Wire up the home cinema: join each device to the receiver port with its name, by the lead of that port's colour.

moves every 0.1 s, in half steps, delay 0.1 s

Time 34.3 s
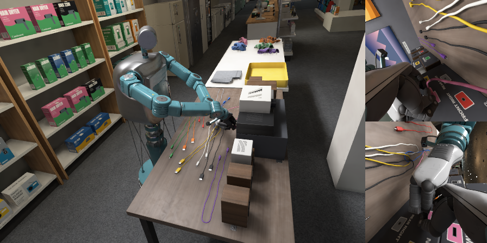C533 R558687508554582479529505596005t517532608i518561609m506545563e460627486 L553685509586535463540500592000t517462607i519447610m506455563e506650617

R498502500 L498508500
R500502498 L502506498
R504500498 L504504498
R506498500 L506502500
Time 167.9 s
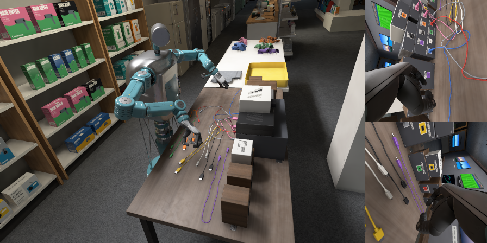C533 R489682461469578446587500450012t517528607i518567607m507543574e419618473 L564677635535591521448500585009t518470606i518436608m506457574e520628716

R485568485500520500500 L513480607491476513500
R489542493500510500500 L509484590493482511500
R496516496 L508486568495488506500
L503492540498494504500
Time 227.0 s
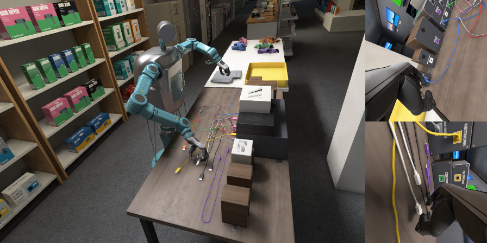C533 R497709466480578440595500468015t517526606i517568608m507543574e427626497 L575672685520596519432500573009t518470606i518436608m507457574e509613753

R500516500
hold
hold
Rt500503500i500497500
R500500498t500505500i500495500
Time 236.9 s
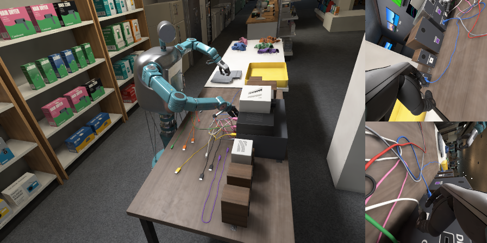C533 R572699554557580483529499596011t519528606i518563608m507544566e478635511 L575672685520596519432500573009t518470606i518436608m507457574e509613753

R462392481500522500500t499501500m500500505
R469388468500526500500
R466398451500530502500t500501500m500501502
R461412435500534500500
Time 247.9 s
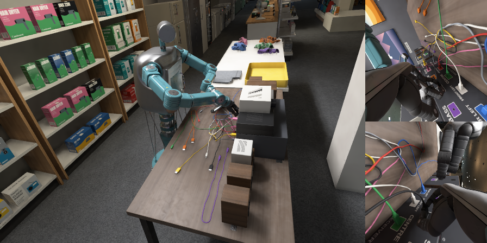C533 R570687544559577477529506596006t519532607i518561609m507545563e473629506 L556676562586534462540500592033t516486609i515420610m507457574e541654672

hold
L502500500
hold
L504500500
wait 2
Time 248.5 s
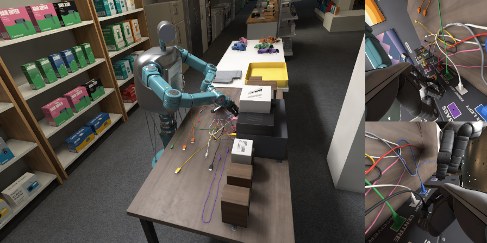C533 R570687544559577477529506596006t519532607i518561609m507545563e473629506 L556676562586534462540500592033t516486609i515420610m507457574e541653672

hold
L501506482502498500500t501495498i501505498
L499510462
R504500498502500498500 L502516448
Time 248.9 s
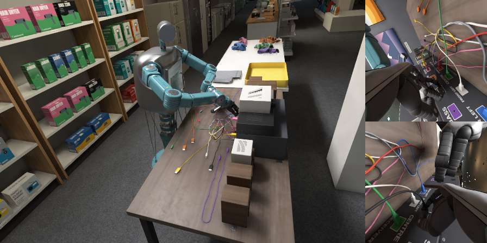C533 R570687544559577477529506596006t519532607i518561609m507545563e473629506 L556677560586534463539500592029t516484608i516423609m507457574e540654670

L508520447t500497499i500504500
L519524456t500496499i500505500
L527526468i500505500
L530524477t501497500i501505500
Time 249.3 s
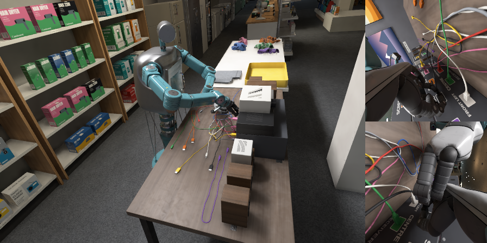C533 R570687544560577478529505596006t519532607i518561609m507545563e473630506 L559682550587534464539499592022t516479606i517428608m507457574e537654661

L529522486i501505500
L523516492t500498500i501505500
L518512495t500497500i500505500
Lt500496500i500505500
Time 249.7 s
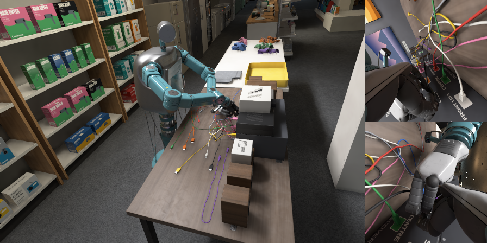C533 R570687544560577478529505596006t519532607i518561609m507545563e473630506 L564685547586534463539500592016t517476606i518434608m507457574e535655657

Lt500496500i500505500
Rt500527481i506472478 Lt500496500i500505500
L502502500t500496500i501505500
R506500500 L504502500t500496500i501505500
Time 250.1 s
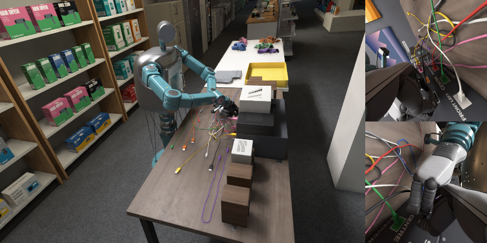C533 R570687544560577478529505596006t519532607i518561609m507545563e473630506 L565686547586534463539500592009t517472607i518440608m507457574e535655657

L506500498t500496500i501505500
R508500499 L508500497t500496500i500505500
L508500497t500496500i500505500
R508500497 L508500497t500496499i501505499
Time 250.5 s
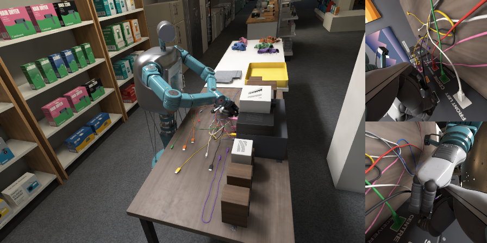C533 R570687544560577477529505596006t519532607i519561609m507545563e473630506 L565686546586534463539500592001t518467607i519446608m507457574e535655656

L510500497t500496500i500501500
R510500497 L512502499t500496500
L514502499t500496498i501505497
R510500497 L514502499t500497498m500500498
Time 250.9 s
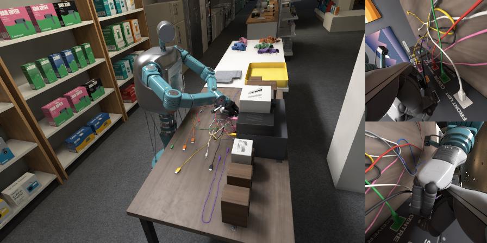C533 R571687544560577477529505596006t519532607i519561609m507545563e473630507 L566686546586534463539500592000t518464607i519447608m507457574e535654656

L514502499
L514502499t500496498m500500497
Lt500495497i501506497
hold
Lt500493497i501507497m500500499
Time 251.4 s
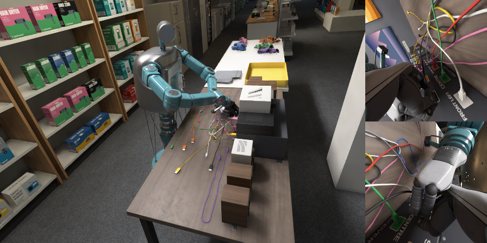C533 R571687544560577477529505596006t519532607i519561609m507545563e473630507 L567686545586534463539500592000t518465606i520448607m507457571e535654655

hold
R510500497 L516502499t500492497i500508496m500500499
R512500497 L520502498
R512500497 L520502498t500491496i500509495m500500499
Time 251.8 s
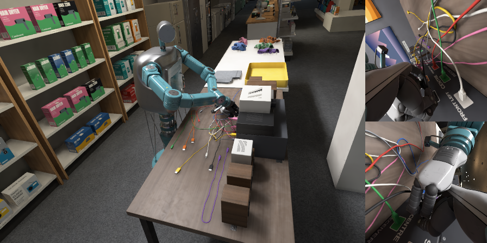C533 R571687544560577477529505596006t519532607i519561609m507545563e473630507 L567686545586534463539500592000t519465606i521448608m507457571e535654655

R512500497500500500500
Lt500490495i501510494
hold
L520504498t500489495i502511494m500500499
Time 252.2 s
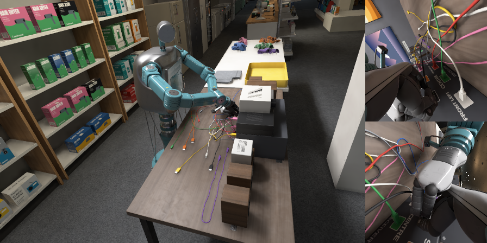C533 R571687544559577477529506595006t519532607i519561609m507545563e474630507 L567686545586534463540500592000t519465606i519448608m507457570e535654655

R514500497 L524504498i502512493
R516500495 L526504498t500488494
L522504498
Lt501486493i503513491m500499499
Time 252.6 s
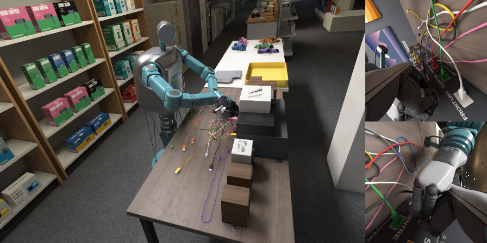C533 R572687544559577478529505595006t519532607i518561609m507545563e474630507 L568686545586534463540500592000t519465606i519448608m507457569e535654655

hold
hold
Lt500485492i503515490
hold
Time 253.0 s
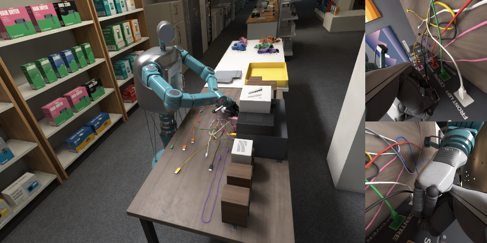C533 R572687544559577478530505595006t519532607i518561608m507545563e474630507 L568685545586534463539500592000t519465606i519448608m507456568e534654655

Lt501484491i504515489m500500499
hold
L512504501t502483490i504516488
R502500500 L508506503
R500500500e500490498 L502506504
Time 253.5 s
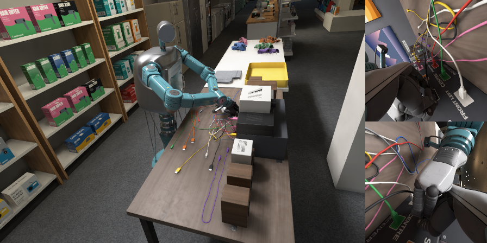C533 R572687544559577478530505595006t519532607i518561608m507545563e474630507 L568685545586534463539500592000t519465606i519448608m507456567e534654655

R498498500e500490498 L498506506t501482489i504517487m500500499
R498498502
Lt502481488i505519485
hold
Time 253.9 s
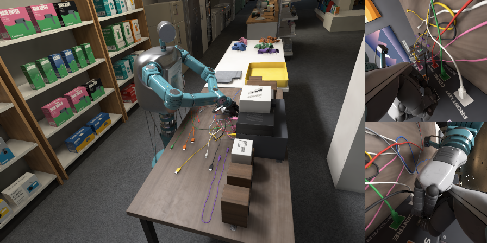C533 R572687544559577478530505595006t519532607i518561609m507545563e474629507 L568685545587534463539500592000t518464606i519448609m507456566e534654655

Lt502481487i505520483
Rt501526483i506474480 L498506504t502482488i505519485
Rt499512493i502486493 L498504504t501491495i502509494
R496498502t500499500i501500500 Lt500501500i500499500
Ri500501500
R498498500t500498500i500502500 Lt500502500i500498500
Rt500498499i500502499 Lt500504500i500497500
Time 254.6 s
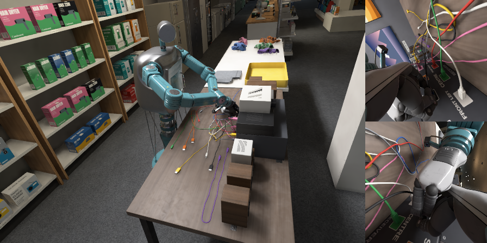C533 R572687544560577478529505595008t519531608i518562609m507545563e474629507 L568686545586534463539500592000t519464606i519447609m507456566e534654655

Rt500496500i500504499 L500500502t500505500i499496500
R492492503t499493499i499509499m500499505 L494492504t500510502i499490499m500501504
R484482505t498495500i499508499m500500506 L486482505t499511503i499492499m500500505e513488507
R475468508t498498499i499506498m500500506 L477468508t499509501m499500506
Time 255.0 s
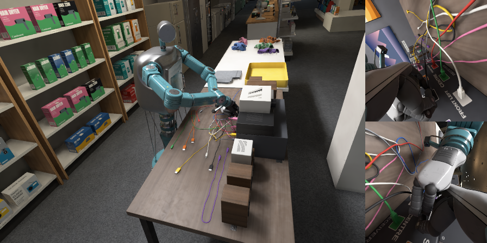C533 R571686544560577477529505595015t519526608i517567609m507545564e473628507 L567685546586534463539500592005t518469606i518442609m507456567e535654656

R467458509m499500506 L471458512m499500504
R462448497500510500500i500499499 L485464539t499503499m500500503
R458436479500526500500m500499504 L510476573t499501499m500500502
R453434466502540500500i500497501 L524486602500498502500t499498499
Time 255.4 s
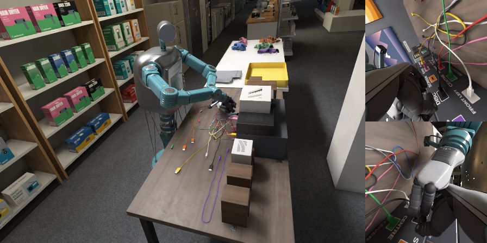C533 R565678545559577475532506594020t517524607i517574607m506544572e468624503 L562678550587534464539499592016t518477607i518436608m506457573e539651660

R446436458502552500500i500497501 L526488616502492506500t500494500e531488606
R442446453504558500500 L524490620505484512500t500493499e522482603
R444456452504560500500 L522490623505478518500e514482595
R442468453502560500500 L518490625506470524500t500497500e507482590
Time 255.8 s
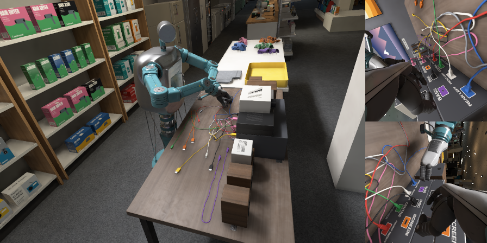C533 R553664536547577457563504578018t517524607i517570608m506543574e456620498 L567676574587539469534499594011t517472606i518436608m506456574e545649682

R442476453502560500500 L514492625506466526500e501482582
R442482453502560498500 L514492623504462530500e496480579
R440488453502560498500 L512494625505458532500
R438496449500560500500 L512494625503456534500
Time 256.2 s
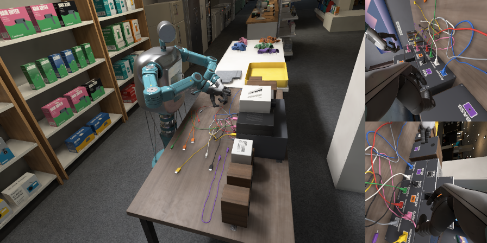C533 R540658525526578442590502543017t517524607i517570608m507543574e449618497 L570674601583556491511500599008t517469606i518436608m506456574e545645700

R435504447500560500500 L512494625499456536500
R433518445500558500500 L512494625495456537500
R431534445500556500500 L512494627493456535500e467458589
R440542455500546500500 L514494627491456533500e459452592
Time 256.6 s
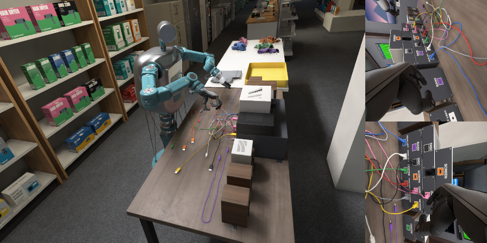C533 R525659513500578437600501501017t517524607i517570608m507543574e445619496 L572674629565575513480500598008t517469606i518436608m506456574e540640718

R457542467500532500500 L514494625488456531500e449450592
R476530482500516500500 L512496625486460529500
R491512493500506500500 L512494625486464527500
L512494623488468523500
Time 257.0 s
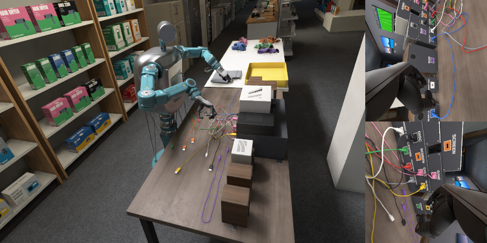C533 R515667505485578439597500476017t517524607i517570608m507543574e441621496 L573673656540589522450501587008t517469606i518436608m506456574e529629738

L512494617488472519500
L510496600489478513500
R500500500 L506496576493486509500
L504498544496492504500
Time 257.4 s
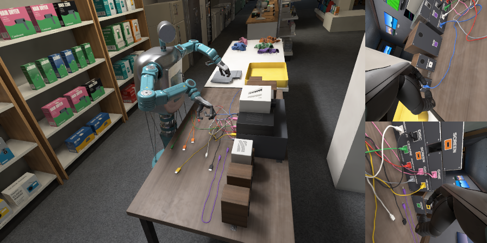C533 R515667505485578439597500475017t517524607i517570608m507543574e441621496 L574672681523595520434500575008t517469606i518436608m506456574e512616752

L503500516
hold
hold
hold
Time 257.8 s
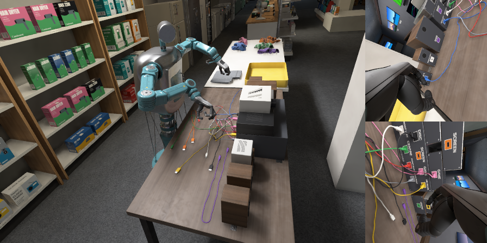C533 R515667505485578439597500476017t517524607i517570608m507543574e441621496 L575672686520596519431500572008t517469606i518436608m506456574e508613754

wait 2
L498502500
hold
L498500500
hold
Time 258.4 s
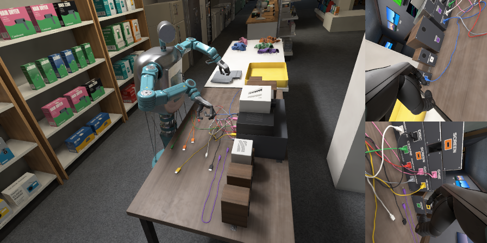C533 R515667505485578439597500476017t517524607i517570608m507543574e441621496 L574672686520596519431500572008t517469606i518436608m506456574e508613754

hold
B498499500
B489496500
B476490500
B463485500
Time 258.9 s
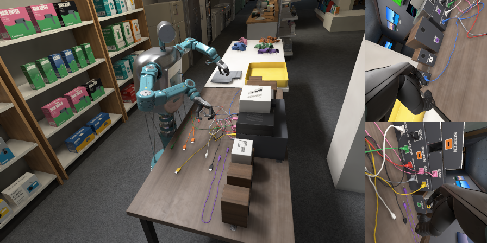C533 R512668505484578439597501476017t517524607i517570608m507543574e439621496 L572672686520596519431500572008t517469606i518436608m506456574e506613754

B454481500
B451480500
B454481500
B462484500
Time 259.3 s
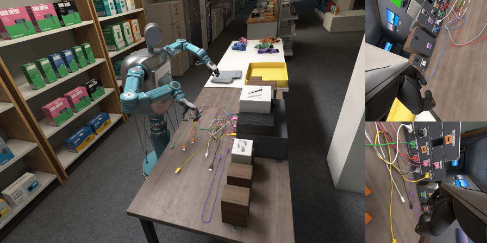C533 R490667504485578439597500476017t517524607i517570608m507543574e419621495 L549672685521596519431500572008t517469606i518436608m506456574e486613753

L502502500 B474489500
B489495500
hold
hold
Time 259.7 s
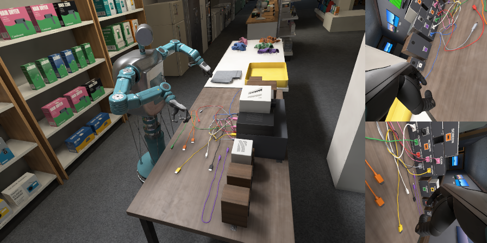C533 R479667504485578439597500476017t517524607i517570608m507543574e405621494 L539672685521596519431500572008t517469606i518436608m506456574e473613752

hold
hold
hold
hold
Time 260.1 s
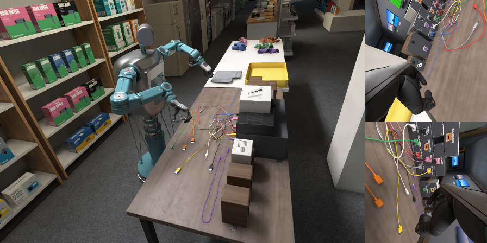C533 R480667504485578439597500476017t517524607i517570608m507543574e406621494 L540672685520596519431500572008t517469606i518436608m506456574e473613752

R500524500t500498500i500502500
R500550502
R500578502
R500596502
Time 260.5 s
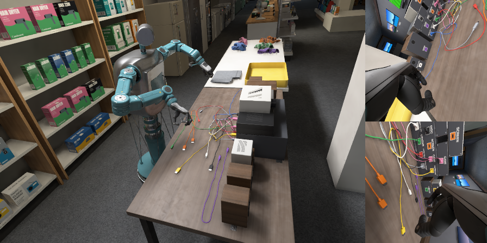C533 R480674504485578439597500476020t517523607i517571608m507543574e406623494 L540672685520596519431500572008t517469606i518436608m506456574e473613752

R498602502
R500598504
R500578502e517528509
R500556502
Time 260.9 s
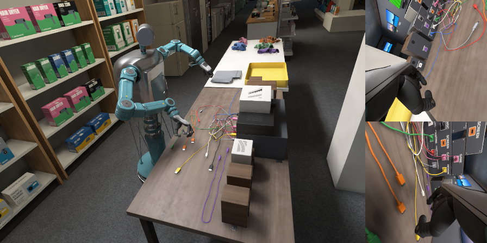C533 R480695504484578439597501475020t517523607i517572608m507543574e409631496 L540672685520596519431500572008t517469606i518436608m506456574e473613752

R500528500
hold
hold
hold
hold
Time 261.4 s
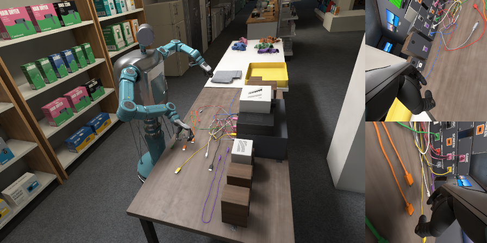C533 R480701504485578439597500476020t517523607i517572608m507543574e411634497 L540672685520596519431500572008t517469606i518436608m506456574e473613752

hold
hold
hold
R502500500
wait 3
R498518498500498500500
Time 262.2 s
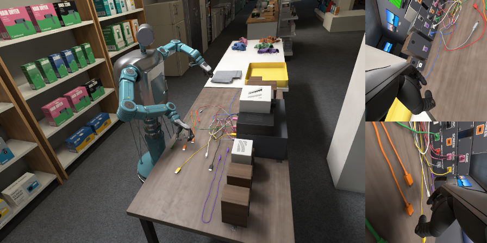C533 R480701504485578439597500476020t517523607i517572608m507543574e411634497 L540672685520596519431500572008t517469606i518436608m506456574e473613752

R496536496500494500500
R496546496500494500500
R498544496500496500500
R498538498
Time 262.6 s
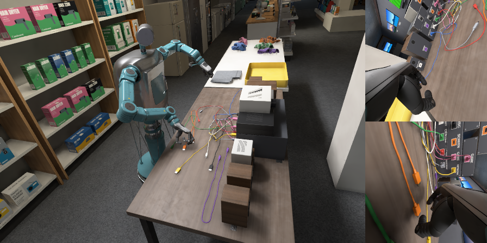C533 R479708504486578439598500479020t517523607i517572608m507543574e410636498 L540672685520596519431500572008t517469606i518436608m506456574e473613752

R500528500500498500500
R500516500
hold
hold
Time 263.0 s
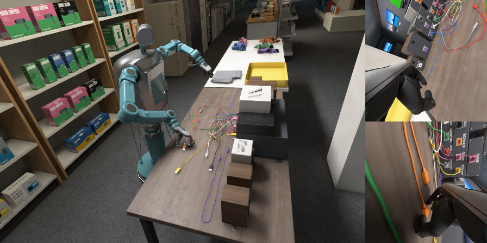C533 R479713503487578438598500480020t517523607i517572608m507543574e411639499 L540672685520596519431500572008t517469606i518436608m506456574e473613752

hold
Rt501505500i501495500
R500500498
Ri500495500
R500500498i500495500
Rt500501500i500495500
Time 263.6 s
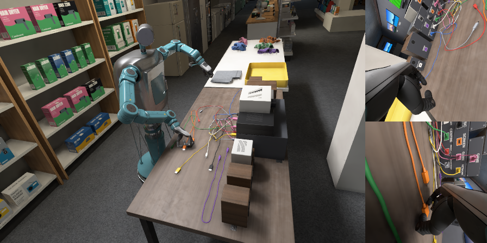C533 R479713503487578439598500480013t518527607i518567608m507543574e411639499 L540672685520596519431500572008t517469606i518436608m506456574e473613752

R500498500t500502500i501495500
Rt500503500i501495500
R500494500t500504500i501495500
R500474500t500499500i500499500
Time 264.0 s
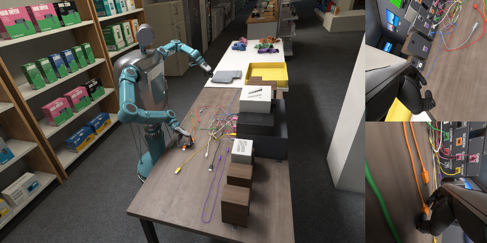C533 R479713503487578439598500480008t518529607i518561608m507543574e411638499 L540672685520596519431500572008t517469606i518436608m506456574e473613752

R502448502500496500500t501510495i502490494m500500498
R507422507500484500500t502521488i504481486m500500497e479456486
R513406515500472500500t504528483i506476481m500500497
R522400524500464500500m500500497
